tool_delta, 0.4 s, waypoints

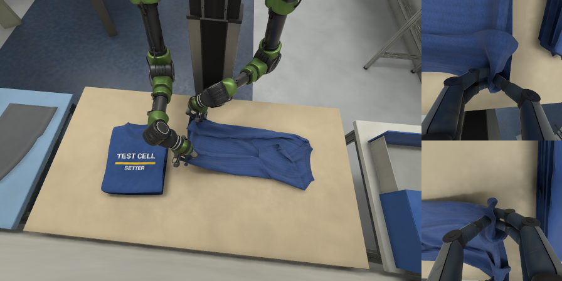R -101 849 279, 8 100 -5, -99 9 14, 2, tips 0 -9 143, 12 10 145, -12 11 145. L -67 851 488, -14 99 2, -98 -14 14, 1, tips 0 8 143, 12 -10 145, -12 -10 145. Base. Camera 942, 1 92 39, 100 -1 0

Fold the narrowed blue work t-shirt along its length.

R502502485503501500498t500512494i500489496m500488495 L499505485496500500499t500487494i500511496m500511496
